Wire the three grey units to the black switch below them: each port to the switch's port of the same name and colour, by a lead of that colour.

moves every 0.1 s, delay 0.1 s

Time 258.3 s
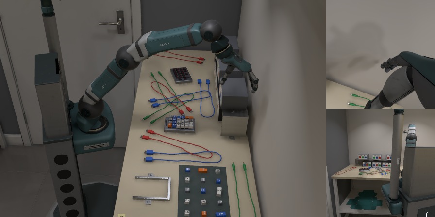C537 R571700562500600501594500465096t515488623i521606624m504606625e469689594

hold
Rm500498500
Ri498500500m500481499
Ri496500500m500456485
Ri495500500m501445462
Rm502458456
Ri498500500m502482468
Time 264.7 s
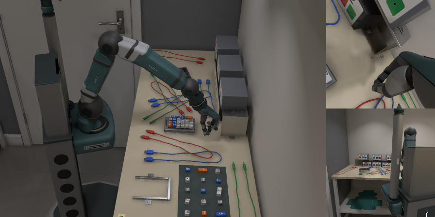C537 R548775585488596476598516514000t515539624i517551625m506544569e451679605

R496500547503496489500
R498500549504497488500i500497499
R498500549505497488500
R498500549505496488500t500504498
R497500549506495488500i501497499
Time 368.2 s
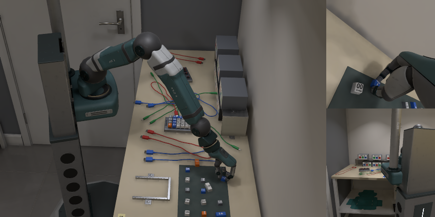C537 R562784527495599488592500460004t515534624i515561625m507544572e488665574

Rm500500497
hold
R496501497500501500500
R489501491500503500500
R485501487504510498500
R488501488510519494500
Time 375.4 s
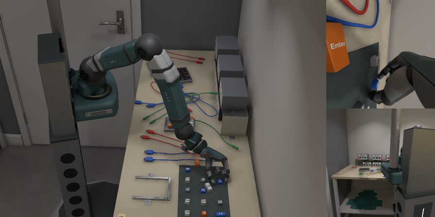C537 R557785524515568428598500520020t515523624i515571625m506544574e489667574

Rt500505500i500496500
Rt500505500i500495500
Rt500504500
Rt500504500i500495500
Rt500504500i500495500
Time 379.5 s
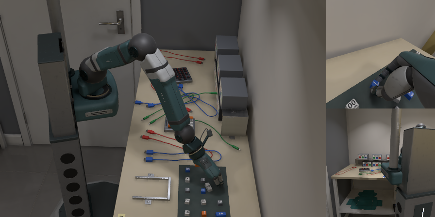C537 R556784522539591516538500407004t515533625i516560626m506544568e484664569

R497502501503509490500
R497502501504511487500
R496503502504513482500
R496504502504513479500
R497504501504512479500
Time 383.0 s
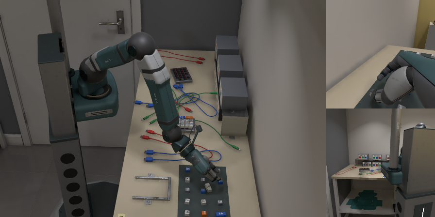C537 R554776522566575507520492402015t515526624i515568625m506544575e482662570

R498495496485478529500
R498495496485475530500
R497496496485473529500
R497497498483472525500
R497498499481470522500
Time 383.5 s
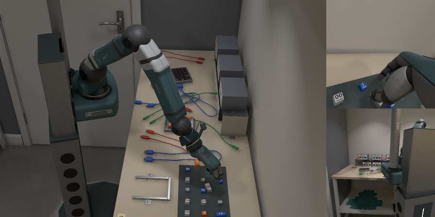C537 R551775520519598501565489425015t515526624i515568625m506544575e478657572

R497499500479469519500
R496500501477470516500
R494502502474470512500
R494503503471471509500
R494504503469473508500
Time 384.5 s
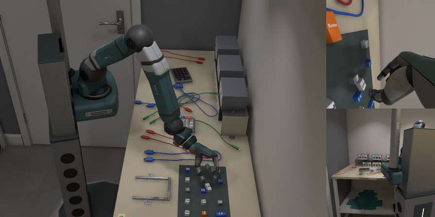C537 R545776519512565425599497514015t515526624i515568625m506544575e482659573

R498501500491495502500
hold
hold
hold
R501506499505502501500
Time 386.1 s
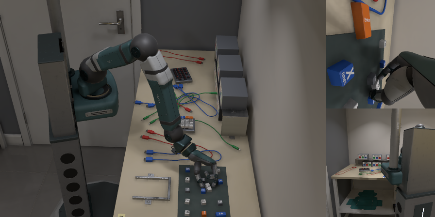C537 R545785518510567426599500513015t515526624i515568625m506544575e485665570

Rt500504500i500496500
Rt500503500i500496500
Rt500503500i500496500
Rt500503500i500496500
Rt500503500i501495500
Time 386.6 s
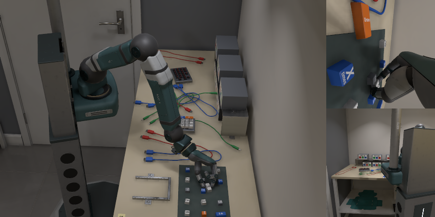C537 R545785518510567426599500513006t515531624i515561625m506544575e485665570

Rt500499500i500499500
Rt501503499i501496498m500500498
Rt501504499i501496498m500500497
Rt501506499i501495499m500500497
Rt500506499m500500497
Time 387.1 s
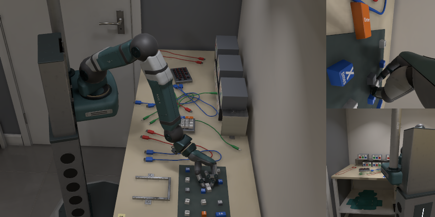C537 R545785518510567426599500513005t515532624i516559625m506544572e485665570

Rm500500497
Rm500500497
Rm500500497
R502496499
R506488498501500500500
R514485494502501500500
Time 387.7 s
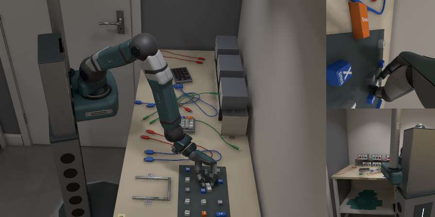C537 R546784518510567426599500513004t515532624i516560626m507544568e485665570

R522490489504502500500
R524498487505502501500
R520504489504502501500
R511508494
R505510498501500500500
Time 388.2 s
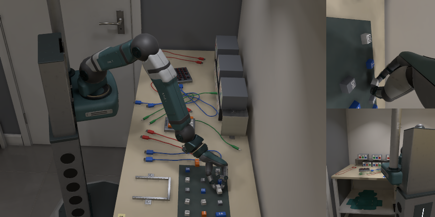C537 R555782513508572431599500511004t515532624i516560626m507544567e486665571

R501510500
hold
hold
hold
R501500499506504500500
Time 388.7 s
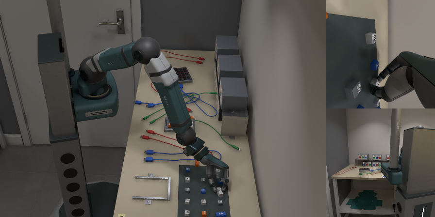C537 R556785513507572431599500511004t515532624i516560626m507544567e487668569

R501499498512508500500
R502498497517512500500
R502498497519514500500
R501498497518515500500
R501499498514513500500t501505499m500500499
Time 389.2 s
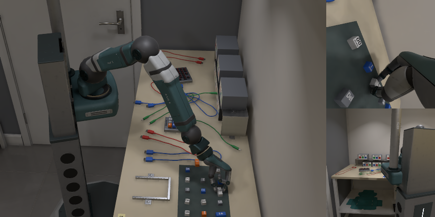C537 R556784512497587450600499493004t515532624i516560626m507544567e486667569

R500500498508507500500
R500500499503503500500
hold
hold
Rt501504499i500497499
Rt500501500i500499500
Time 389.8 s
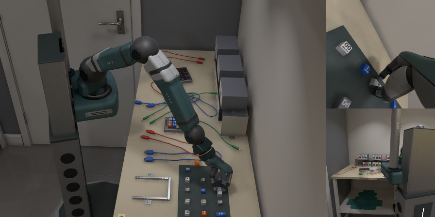C537 R556784512493591460599500484004t515532624i516560626m507544567e486667569

Rt500499500i500501500
Rt500497500i500503500
R500501500t500495500i500505500
Rt500493500i499509500m500500502
Rt500496500i499509500m500501504
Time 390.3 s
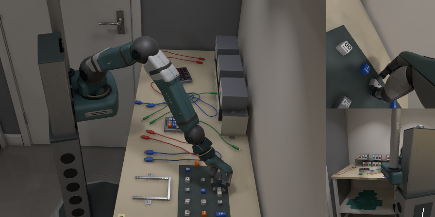C537 R556784512493591460599500484008t515529625i516561625m507544567e486667569

Rt500499500i499508500
Ri499505500m500501503
Rm500500502
R500499500i500499500
R500491500i500497500m500500502
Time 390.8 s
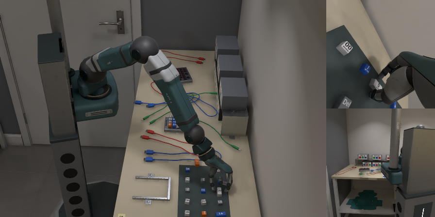C537 R556784512493591460599500484018t515525625i515571625m507545571e486667569

R500481500i500496500
R500475500m499500501
R500477500m499499501
R500486500
Rm500499501
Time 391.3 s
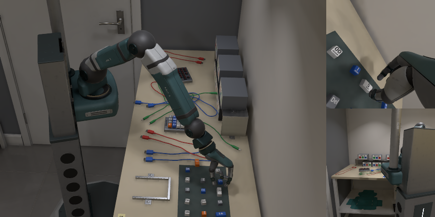C537 R556775512493591460599500484015t515526625i515568625m506544573e482661571

R500499500
hold
R499500501
R496500508500499500500
R491500517
R486500529500497500500
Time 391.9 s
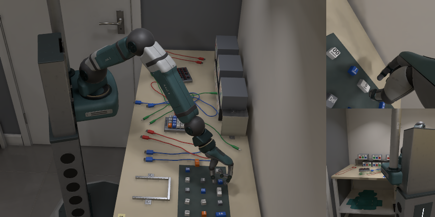C537 R555774513493591460599500484014t515526625i515567625m506543574e482660572

R481501538500496500500
R476502547500495500500
R473502552500495500500
R474501551500494500500
R478501544500495500500
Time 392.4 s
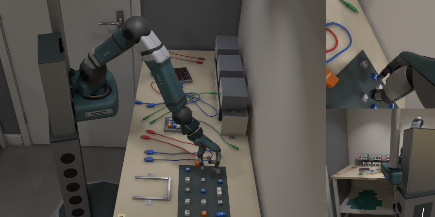C537 R545775533497591459600500491014t515526625i515567625m506543574e478651580

R483502534501496501500
R488502525501497501500
R494501513
R499500505500499500500
hold
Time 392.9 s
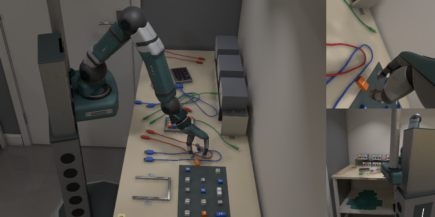C537 R537775549499591459600500498014t515526625i515567625m506543574e475647586

hold
R500507501
R501515501
R501518501
R501515500
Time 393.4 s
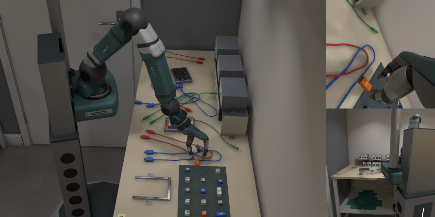C537 R537778549499591459600500498014t515526625i515567625m506543574e477648586

R500513500
R500512500
R500507500
hold
hold
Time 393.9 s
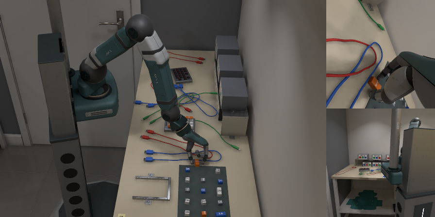C537 R538785549499591459600500498014t515526625i515567625m506543574e481653583

Rt500506500i500495500
hold
Rt500506500i500494500
Rt501505500i501494500
Rt500505500i500494500
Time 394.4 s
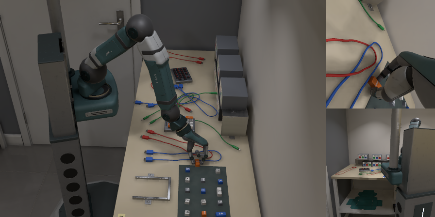C537 R538785550499591459600500498007t515531625i515563626m506543574e481653583

Rt500501499i500498499
Rt501504498i501496498m500500498
Rm500500497
Rt501506499i501495499
Rt500506499m500500497
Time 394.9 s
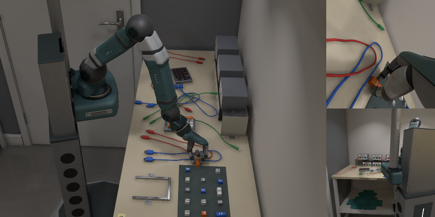C537 R538785549499591459600500498004t515533624i516560625m506544572e481653583

hold
hold
hold
R501492496500501500500m500500498
R503485490
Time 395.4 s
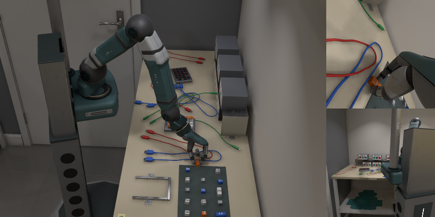C537 R538784549499591459600500498004t515533624i516560626m506544570e481652583

R508486480500503500500
R511494474500504500500
R511502475500504500500
R508506482
R504510491
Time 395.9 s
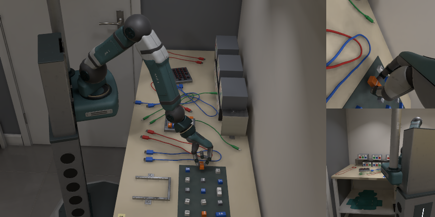C537 R542781539497591460600500493004t515533624i516560626m506544568e480653580

R501511497
R500508499
R499503500
R499501500
hold
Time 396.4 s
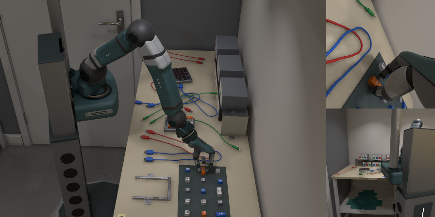C537 R542784538497591459600500493004t515533624i516560626m506544568e482656579

R500501500501501500500
R500500499506506499500
R500500498511512498500
R500500497515518497500
R500500496518522496500
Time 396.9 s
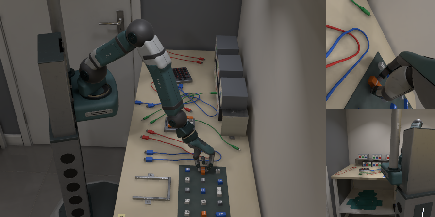C537 R542784538496594466599499484004t515533624i516560626m506544568e482655578

R500500496518524494500
R499500496517525493500
R498500496516525491500
R498501496515525490500
R497501497514525488500
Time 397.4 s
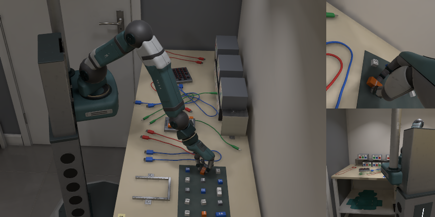C537 R542784537501600500581499441004t515533624i516560626m506544568e480656576

R497501498513525487500
R496501498512524486500
R496501498511524484500t502505499
R496502499511523482500
R496503500510522481500
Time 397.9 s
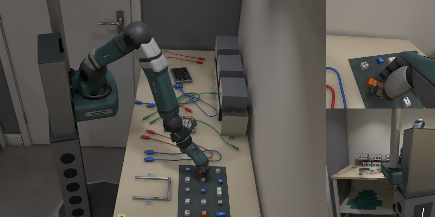C537 R542784537530594516548499412004t515533624i516560626m506544568e480656574

R496503501508520479500
R496503501507518477500
R496504501506517475500
R496505501505515474500
R496504501504512475500
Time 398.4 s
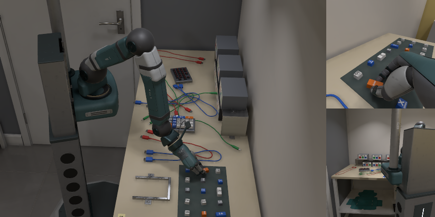C537 R541784537565575512519500402004t516533625i516560626m506544568e483662571

R497503501502508479500
R498502500501504488500
R499501500500502495500
R500500500
hold
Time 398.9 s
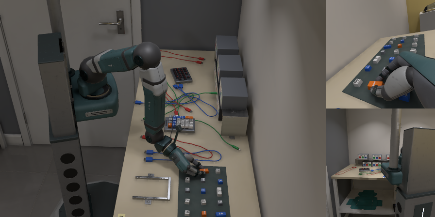C537 R541785537585553505506500400004t516533625i516560626m506544568e488672567

hold
hold
Rt500502499i500497499
Rt501500500i500499500
Rt500498500i500502500
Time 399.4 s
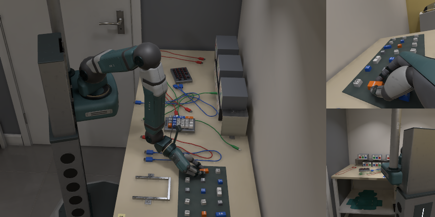C537 R541785537585553505506500400004t516533625i516560626m506544568e488672567

Rt500496500i500505500
Rt500495500i500506500m500500502
Rt499496500i499504500
Rt499498500m500500502
Rm500500502
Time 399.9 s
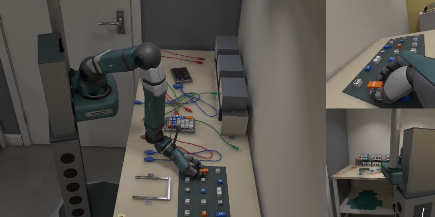C537 R541785537585553505506500400012t516528625i516566626m506544569e488672567

R500497500m500500502
R500491500m500500502
R500485500m500500502
R500480500m500500502
R501478500500500500500m500500502
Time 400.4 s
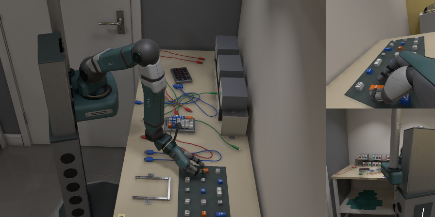C537 R541781537585553505506500400013t515527625i515566626m506543572e487669568

R500481500
R500487501
R500494500
hold
hold
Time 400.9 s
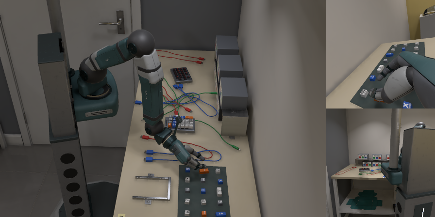C537 R541774537585553505506500400013t515527625i515566626m506543574e483662571

hold
R497491501t500499500i500501500
R493481501499500502500
R489473501496497509500
R489471501492493517500
R491475501488486527500
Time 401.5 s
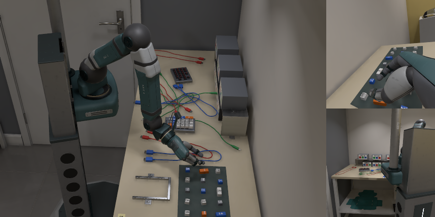C537 R538766537580560505509497400014t515526625i515567626m506544574e474650577

R493482501486479535500
R496487500485474538500
R497490500486471537500
R498493501488468535500
R498494502490466534500
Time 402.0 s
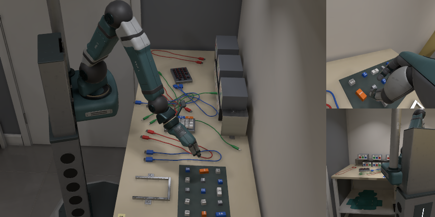C537 R533760538535593509547490412014t515526625i515567626m506544574e462640586

R498496503492463532500
R498497503493462530500
R497499504495460528500
R496500504497459527500
R496500504499458525500
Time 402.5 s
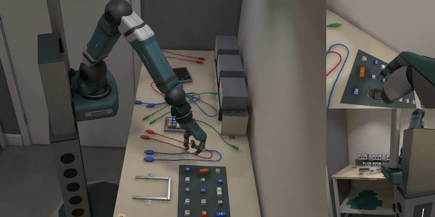C537 R530758538477597497589519459014t515526625i515567626m506544574e463640587

R495499504501457524500
R494499504504456522500
R493499504506456520500
R492499504508455519500
R491499503510455517500
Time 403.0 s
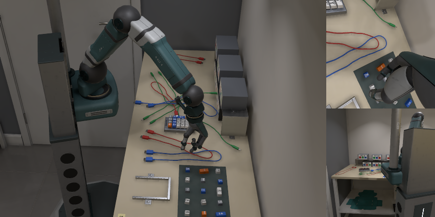C537 R525757539452582468574557536014t515526625i515567626m506544574e472646583

R491498502513456515500
R490498502516456514500
R490497501519456513500
R490497500521458511500
R490496499524459509500
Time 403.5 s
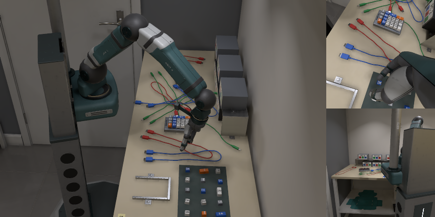C537 R521756540462581455516554583014t515526625i515567626m506544574e478651580

R490496500526461507500
R491497499526465505500
R493497499525471503500
R495498499521478502500
R496499499515485501500
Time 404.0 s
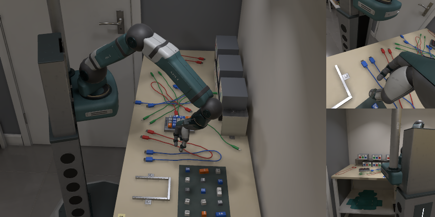C537 R517754540478594475454513588014t515526625i515567626m506544574e482659574

R498500500508492500500
hold
hold
hold
hold
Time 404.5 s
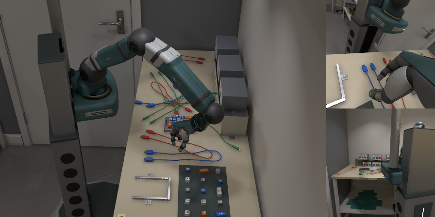C537 R516754540480597486442500581014t515526625i515567626m506544574e483661572

B500500504
B500500511
B500500521
B500500529
R501499501 B500500537
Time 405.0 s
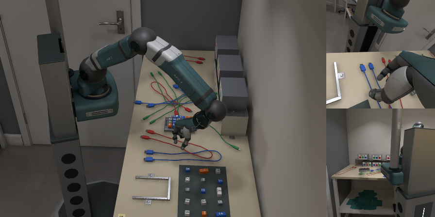C537 R519754545481597485438500578014t515526625i515567626m506544574e485661576

B500500545
B500500552
R500500501 B500500559
B500500565
B500500570
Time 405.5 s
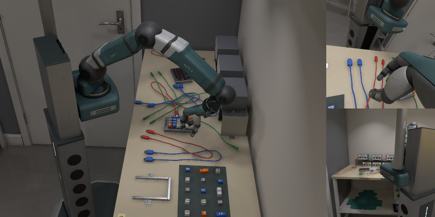C537 R529754563484597482426500567014t515526625i515567626m506544574e489661586

B500500575
B500500579
B500500583
B500500586
R500500501 B500500587
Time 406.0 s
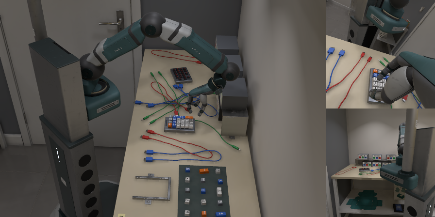C537 R537754597490597478410500544014t515526625i515567626m506544574e492661607

B500500588
B500500589
B500500588
B500500586
B500500583
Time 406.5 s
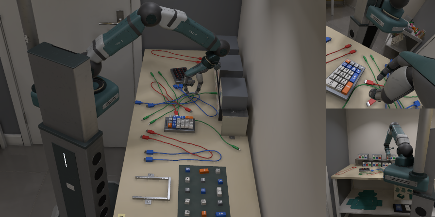C537 R534754635497597476401500514014t515526625i515567626m506544574e489661631

R500500499 B500500580
B500500575
B500500571
B500500565
B500500560
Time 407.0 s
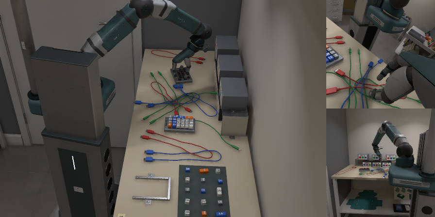C537 R523754666504597476401500487014t515526625i515567626m506544574e480661651

B500500553
B500500545
R501500499 B500500537
B500500530
B500500522
